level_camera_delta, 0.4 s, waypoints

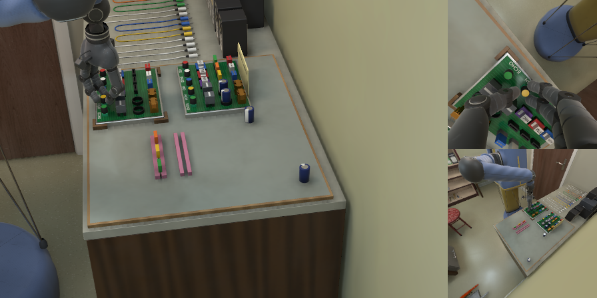R -347 1052 1693, -3 100 6, -80 -6 59, 12, tips 0 -16 177, 15 19 178, -15 17 178. Base. Camera 1112, -2 59 81, 100 3 0

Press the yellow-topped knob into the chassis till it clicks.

R500495500500500500504t500497500i500499500m500501500
